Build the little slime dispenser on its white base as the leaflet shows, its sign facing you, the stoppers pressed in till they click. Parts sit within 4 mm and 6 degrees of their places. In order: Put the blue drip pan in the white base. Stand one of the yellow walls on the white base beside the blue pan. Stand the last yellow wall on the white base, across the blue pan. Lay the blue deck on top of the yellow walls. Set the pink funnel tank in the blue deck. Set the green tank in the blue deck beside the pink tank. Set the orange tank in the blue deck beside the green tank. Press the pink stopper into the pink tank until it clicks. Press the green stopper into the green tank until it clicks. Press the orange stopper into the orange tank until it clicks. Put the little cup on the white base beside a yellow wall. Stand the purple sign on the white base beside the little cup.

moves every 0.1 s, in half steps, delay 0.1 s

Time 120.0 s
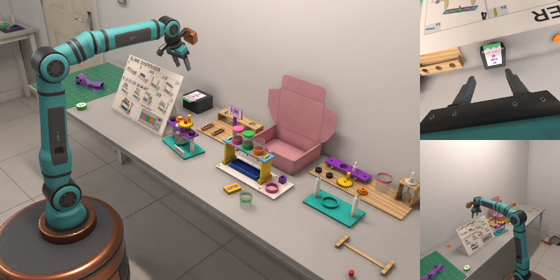C531 R470701745527593526430500572065

R414510639509536489500
R415510637508536489500
R415512636506534490500
R415514635507532491500
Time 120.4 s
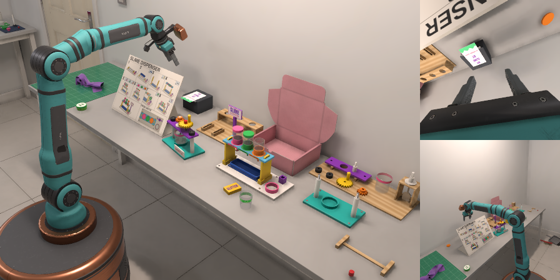C531 R456703768538590523447501585065

R417520635506532492500
R419526633507530490500
R421540630503530490500
R423554624503528490500
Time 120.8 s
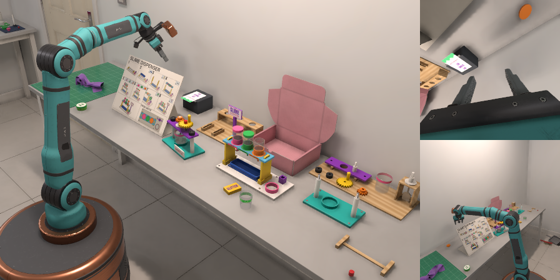C531 R443707790546587518464500593065

R428572616504528491500
R432592605503526493500
R443610591503522493500
R453626576502518494500
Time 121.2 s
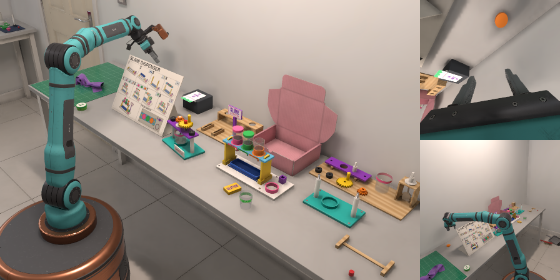C531 R431717810554584511479500598065

R464634556501512496500
R474634536501508498500
R484620520
R491598510
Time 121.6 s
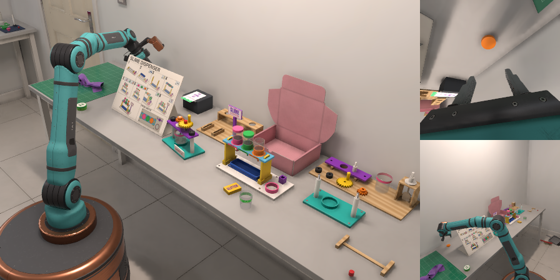C531 R424739821557582507488500599065

R495572503500502500500
R498550499
R499530498
R501518498
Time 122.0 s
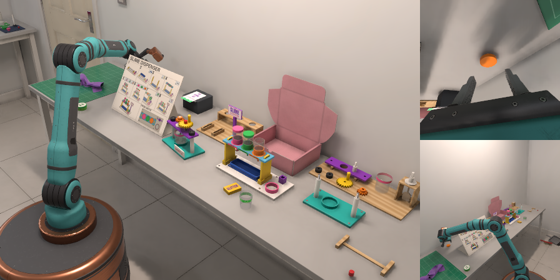C531 R423753822557582506489500599065

hold
hold
hold
hold
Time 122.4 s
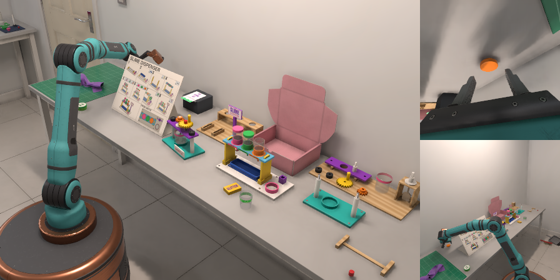C531 R423756823557582506489500599065

hold
hold
R501496496
R502496494
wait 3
R500516500
R502532501
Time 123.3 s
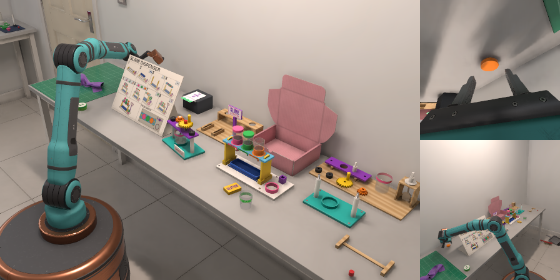C531 R423756822557582506489500599065

R502544501
R500540500
R499528498
R499516498
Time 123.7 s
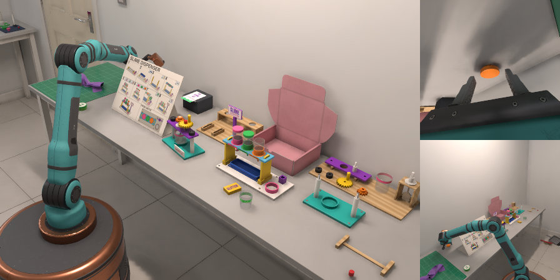C531 R423762823557582506489500599065

hold
R501500498
hold
hold
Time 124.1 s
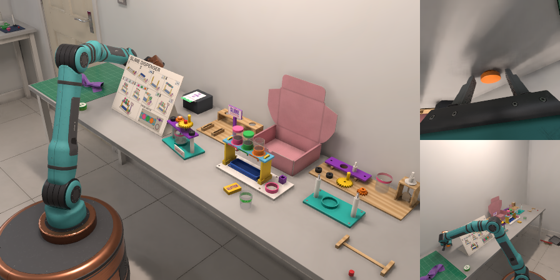C531 R423764823557582506489500599065

R501496498502500501470
hold
hold
hold
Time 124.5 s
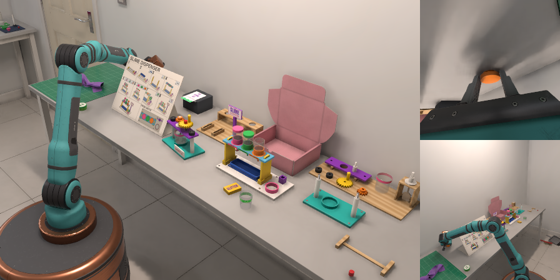C531 R423764823557582507489500599042

R501484496
R501462496
R505426489500500500490
R514388477500502500500
R530368456500506500500
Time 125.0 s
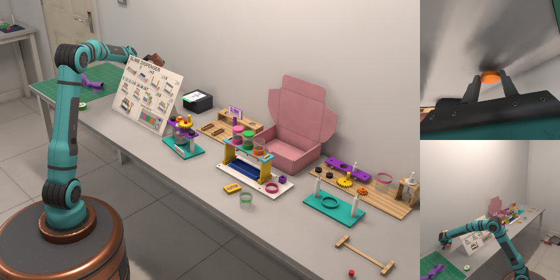C531 R424760822557582507489500599042

R549366432501510498500
R567384408500512498500
R582408388500514500500
R592430373500518500500
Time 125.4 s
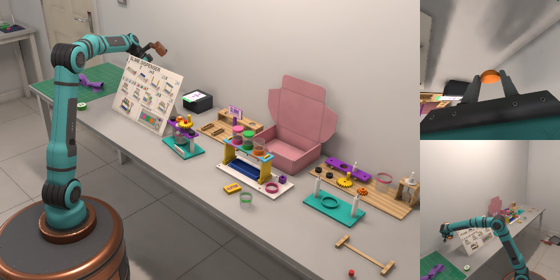C531 R430740814557582504493500600042

R599448367500518500500
R600458363498520498500
R602464362498518498500
R602466361498518500500
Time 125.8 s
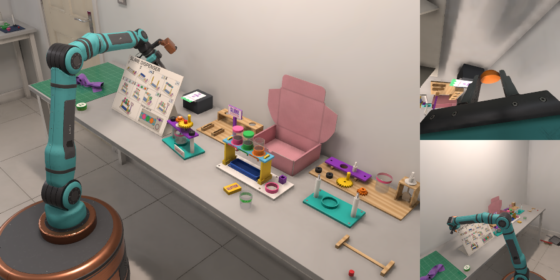C531 R446730793557582499503499600042

R600464359500518500500
R599464359500518500500
R599462359500518498500
R599464360498518498500
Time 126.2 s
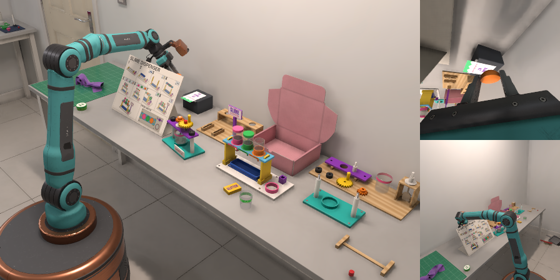C531 R462724771557582493513499599042

R598464360498518498500
R597462362498516500500
R595462361500516500500
R596460361500514500500
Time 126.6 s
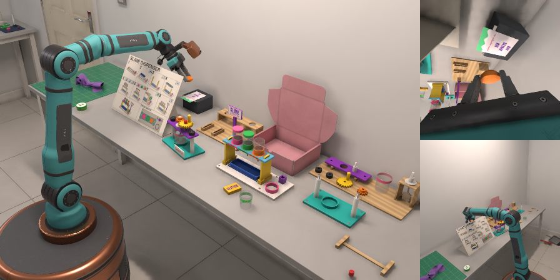C531 R478719748556582488522500598042

R595460358500514498500
R592460358500514498500
R590464357500512498500
R587470355498510498500
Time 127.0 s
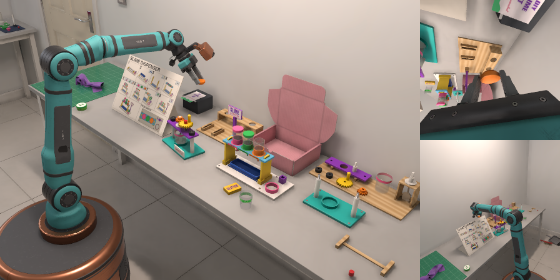C531 R494713726554582484530499595042

R584474352498510498500
R582478349
R578482348500508500500
R576486347
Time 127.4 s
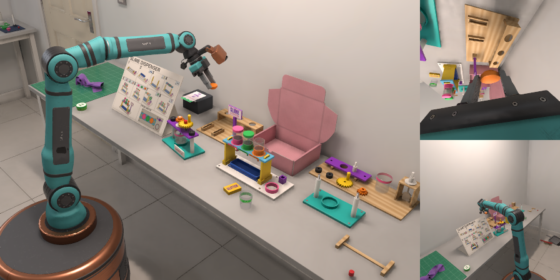C531 R508709702554582480535500594042

R575490346500506498500
R571492344
R570494344
R567496342
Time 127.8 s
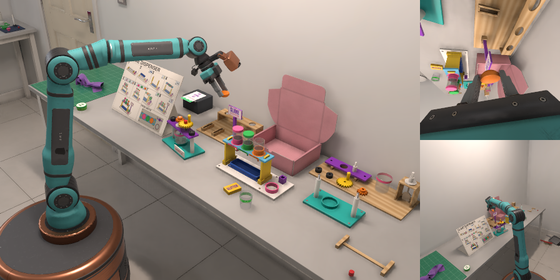C531 R520707677553582479538499593042

R566498342
R565502342498502500500
R563502343
R562506343
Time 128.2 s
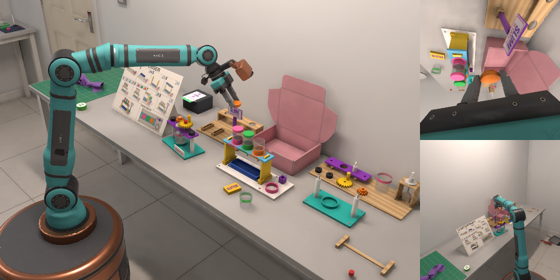C531 R531707652553582479538499592042

R562506342
R562508344
R559512349
R553516365
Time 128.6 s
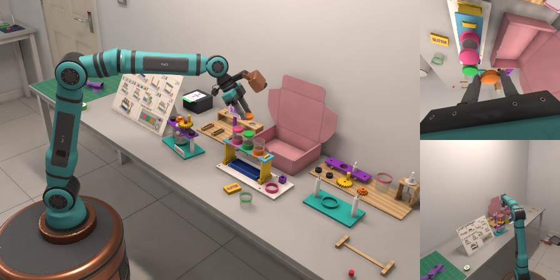C531 R542709626552582478539500592042

R543520386500502498500
R533522417
R518526448
R508524473
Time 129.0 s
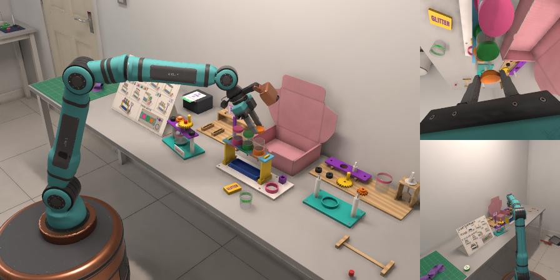C531 R550712606553582478539500592042

R501518489
R499510496
hold
hold
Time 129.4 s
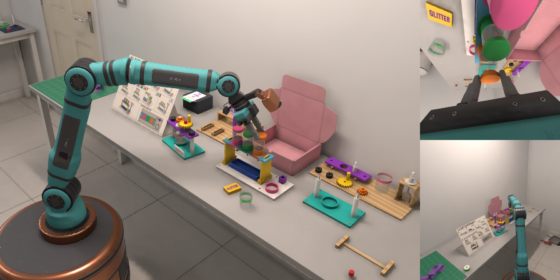C531 R552716603553582478539500592042

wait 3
R497496503
R495496503
hold
hold
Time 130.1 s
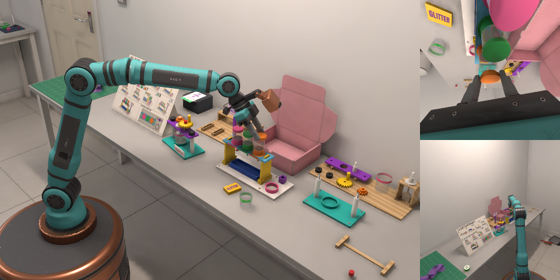C531 R551716603553582478539500592042

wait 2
R492500502
R488504503
R489506505
R492508502
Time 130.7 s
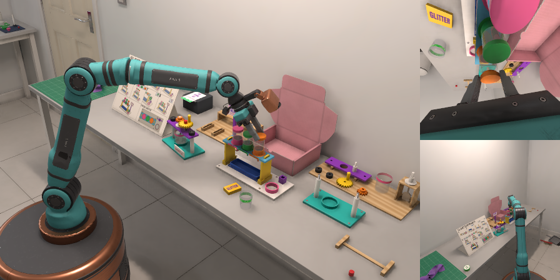C531 R551717603553582478539500592042

R496510501
R498512501
R498512501
R498512501
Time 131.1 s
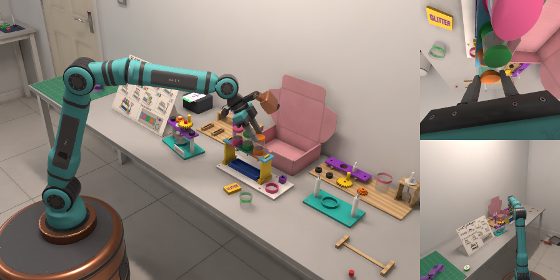C531 R550719604553582478539500592042

R498512499
R498512499
R499516498
R500518500
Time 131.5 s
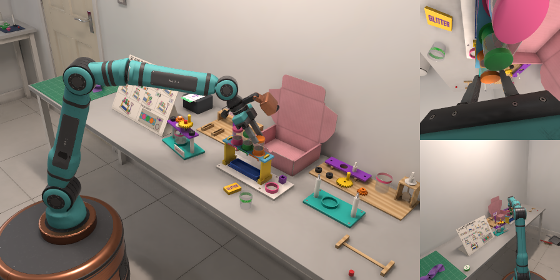C531 R550720604553581477539500592042

R500520500
R500520500
hold
hold
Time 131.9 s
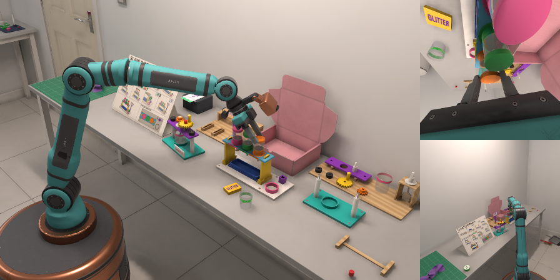C531 R550720604554581477539500592042

R498510500
R496502501
R496498501
R496498501503500503514
hold
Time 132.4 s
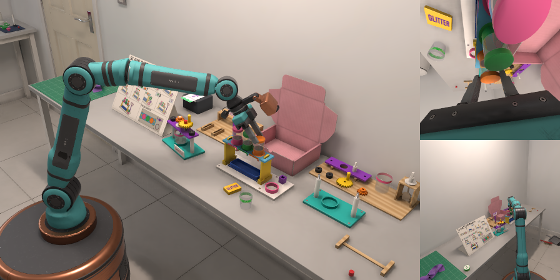C531 R550720604553581477539500592042

hold
R496494499500500500500
hold
hold
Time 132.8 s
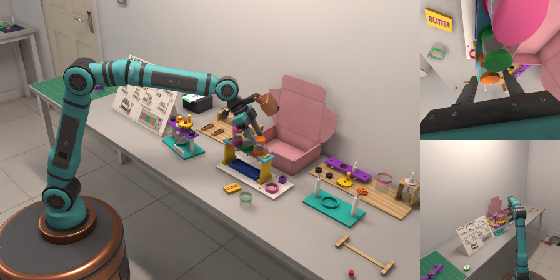C531 R550720604553582478539500592056

R498490501
R498474501
R497454497500502500500
R492440484503510505500
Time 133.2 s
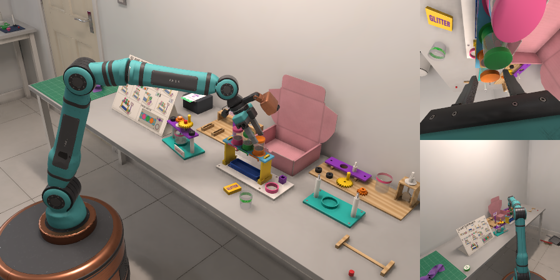C531 R550719604553582478539500592056

R485440465505522511500
R477460440512538520500
R470488419517552526500
R466514406521562528500
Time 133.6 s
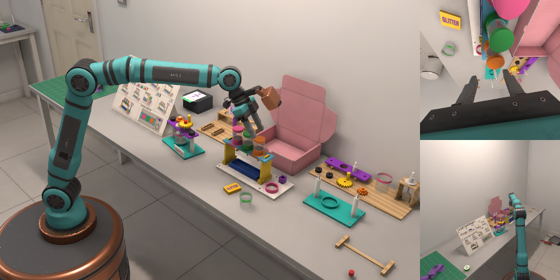C531 R548711598544586475551499586056

R463534400526566530512
R463542401527568528500
R464548401530568525500
R465554403532568522500
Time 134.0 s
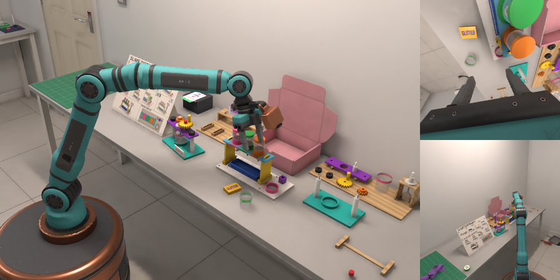C531 R543716582520595476579499562068

R466562404536568519500
R468578410535564516500
R474590419532558512500
R479594441525544507500
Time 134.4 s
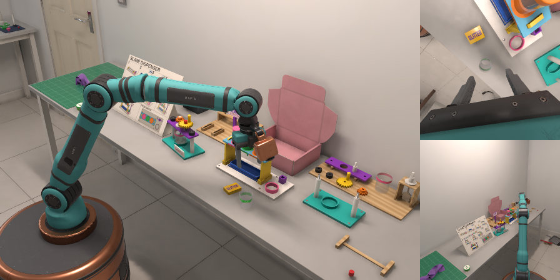C531 R538727567504600491596499528068

R485586463515530504500
R491570482
R495550493
R496532498
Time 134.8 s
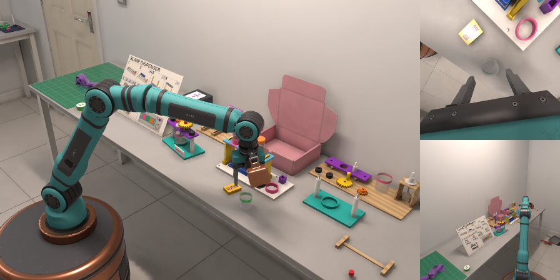C531 R536741560500600500599500511068

R496516498500500500500
R496506500
hold
hold
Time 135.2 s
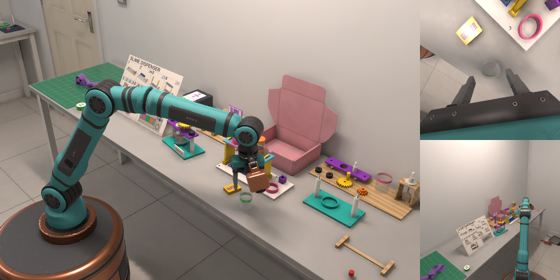C531 R536745560500600500599500511068

hold
R498514500
R500530502
R500546502
R500550502
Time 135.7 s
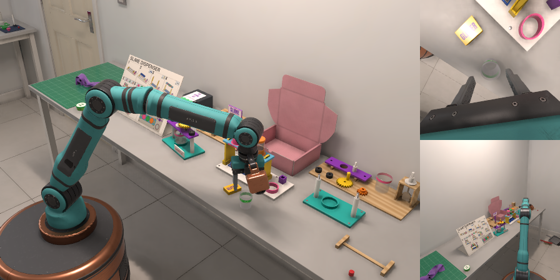C531 R536747560500600500599500511068

R498542500
R498532500
R498518500
R498510500
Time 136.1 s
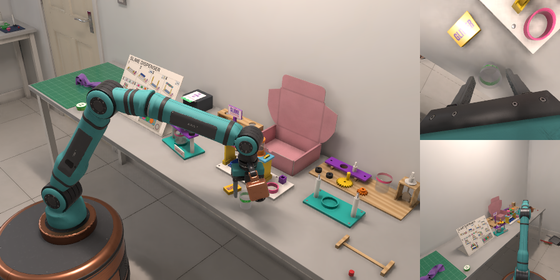C531 R536754560500600500599500511068

hold
hold
hold
hold
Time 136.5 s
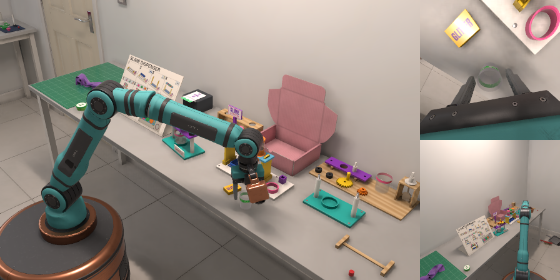C531 R536756560500600500599500511068

R498498500500500500479
hold
hold
hold
R498486502
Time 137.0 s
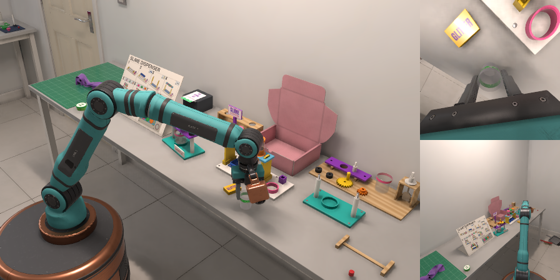C531 R536756560500600500599500511049

R500466502
R511442511
R529420527
R557418549
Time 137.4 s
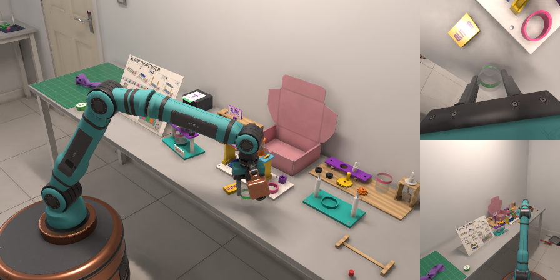C531 R537751561500600500599500511048

R584426572
R599448584
R605470588500498500500
R592494579
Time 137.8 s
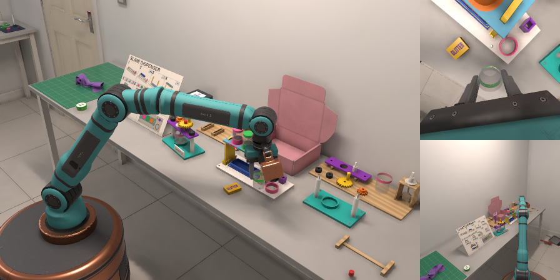C531 R551740572500600500599500511048

R571518563
R546532540
R522536521
R507528507
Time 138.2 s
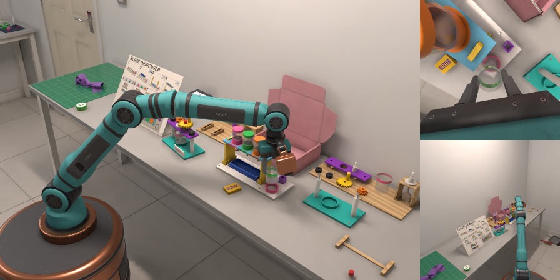C531 R562743582499600500599501512048

R500520502
hold
hold
hold
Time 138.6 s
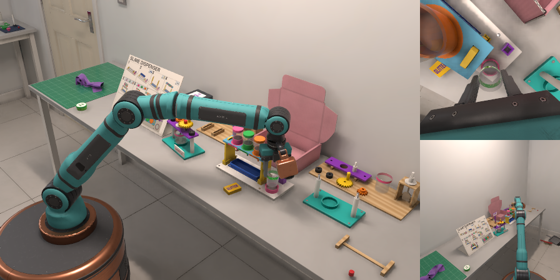C531 R563747582500600500599500512048

R498498500
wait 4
R496500500
R496506500
R496510500
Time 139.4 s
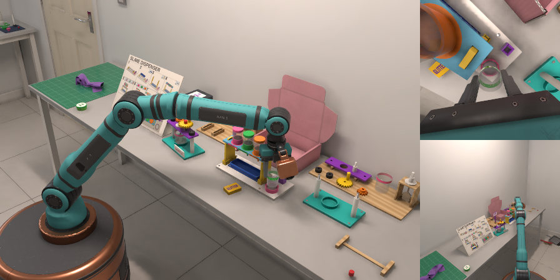C531 R563747582500600500599500512048

R498510500
R498508500
R498508500
R498508500
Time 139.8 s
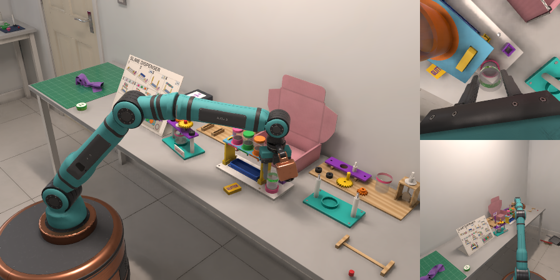C531 R563750582500600500599500512048

R498510500
R498510500
R496510500
R496508500
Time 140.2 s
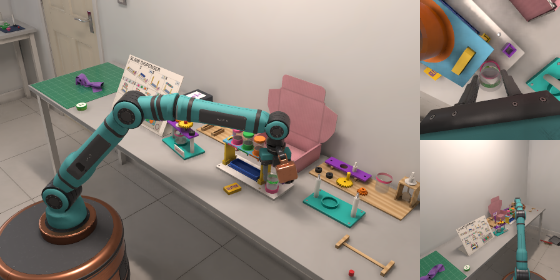C531 R563752582500600500599500512048

R496508502
R498506502
hold
hold
